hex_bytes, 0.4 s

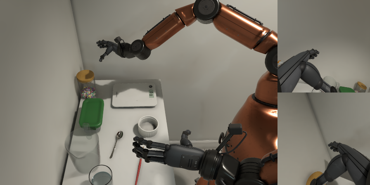R -189 609 931, -91 37 -18, -20 0 98, 81, tips 13 -31 89, 18 110 90, 3 110 91, -11 111 88. L 53 464 358, -42 28 86, 90 24 36, 81, tips 12 31 89, 18 -110 90, 3 -110 91, -11 -111 87. Camera 851, 0 68 74, 100 0 0

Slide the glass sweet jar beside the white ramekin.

6458008B2800800800000800800800800800800800800800800800800641874888800800800000800800800800800800800800800800800800
